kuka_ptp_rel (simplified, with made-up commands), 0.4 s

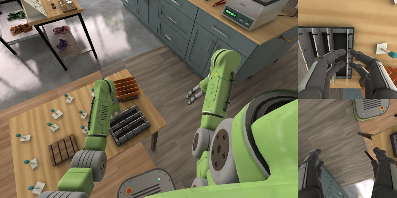R joints 36 -28 83 60 116 153 1, 384 -414 972, 0 0 -100, 19 98 0, 126, tips 18 -74 147, 18 74 147, -18 74 147, -18 -74 147. L joints -20 12 22 68 136 125 -10, 520 37 833, 1 0 -100, 97 24 1, 9, tips 19 13 146, 18 -12 146, -18 -13 147, -18 13 146. Torso joints 759. Base. Camera 99 -24 1592, 51 -17 -85, -32 -95 0

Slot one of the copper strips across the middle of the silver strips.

R: PTP_REL {A1 -0.01, A2 0.05, A3 -0.01, A4 -0.05, A5 -0.01, A6 0.01, A7 0.01}
L: PTP_REL {A1 3.42, A2 -10.00, A3 10.33, A4 8.17, A5 -10.89, A6 16.22, A7 -1.89}
L: GRIP(9.7)
L: SET_index({index_x 0.0, index_y -1.0, index_z 1.0})
